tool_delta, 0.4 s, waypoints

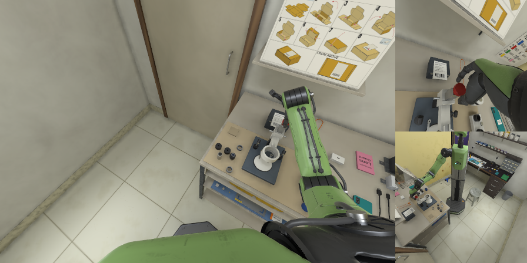R 400 553 447, 1 100 -1, 85 0 53, 19, tips 2 23 125, 28 71 125, 7 44 67, -10 42 60. Base. Camera 801, 0 82 58, 100 0 0

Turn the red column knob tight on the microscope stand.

R500500500500500500481t503518499i499482497m500500502r500500501 B500500500
